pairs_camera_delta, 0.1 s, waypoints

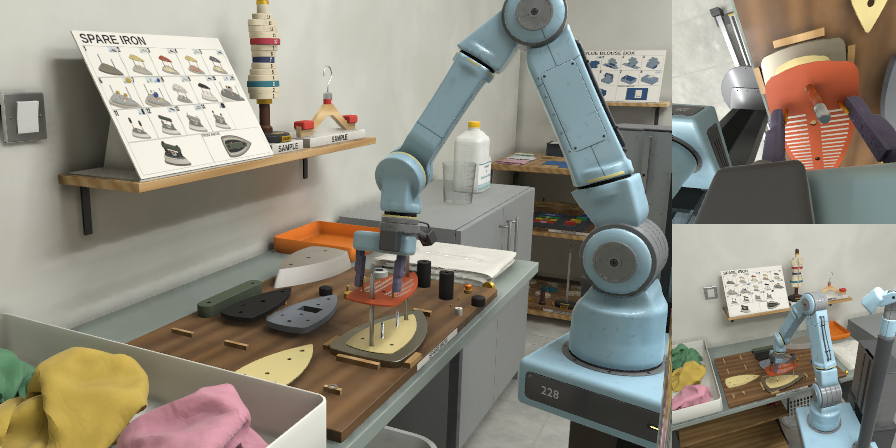R 100 105 1219, -9 100 2, -87 -9 48, 61. Base. Camera 513, 0 -98 -22

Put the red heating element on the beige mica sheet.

position x=+0 y=+23 z=+5 rotation rx=+0.4 ry=-0.2 rz=-0.2 grip=-9 | base forward=+0 left=+0 turn_left=+0.0
